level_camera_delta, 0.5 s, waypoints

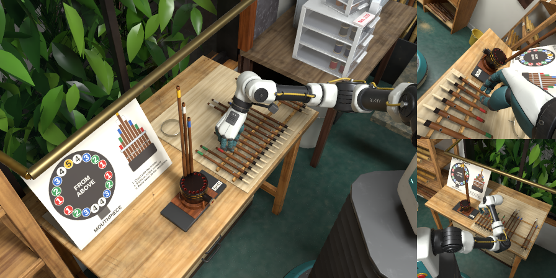R 79 1024 843, 0 100 5, -60 4 -80, 9, tips 15 34 125, 24 59 126, 7 59 125, -10 40 66, -21 39 59. Base. Camera 1136, 0 76 65, 100 0 0

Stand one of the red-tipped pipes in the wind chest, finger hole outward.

R469535548478502512500t500500500i500500500m500500500r500500500l500500500
